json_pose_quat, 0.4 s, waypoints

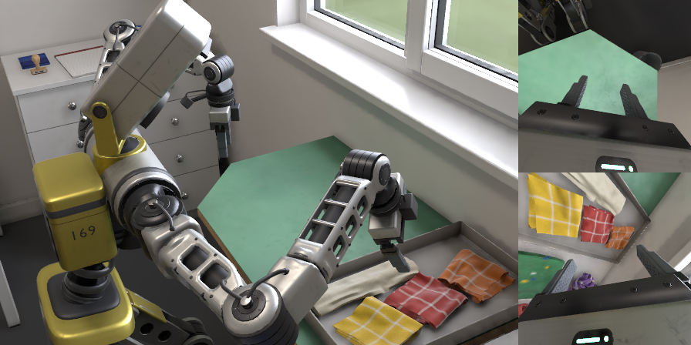R 442 -379 214, 51 11 -86, 57 71 42, 110. L 343 224 150, 0 0 -100, 50 87 0, 60. Base. Camera -146 -1078 875, 35 79 -50, 90 -43 -5
{"right": {"position": [0.442, -0.379, 0.214], "rotation": [0.223, 0.354, 0.896, 0.149], "gripper": 0.110}, "left": {"position": [0.343, 0.224, 0.150], "rotation": [0.001, 0.258, 0.966, -0.001], "gripper": 0.060}, "base": [0.000, 0.000, 0.000]}

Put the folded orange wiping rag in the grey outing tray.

{"right": {"position": [0.421, -0.367, 0.219], "rotation": [0.219, 0.355, 0.897, 0.146]}, "left": {"position": [0.343, 0.225, 0.150]}}
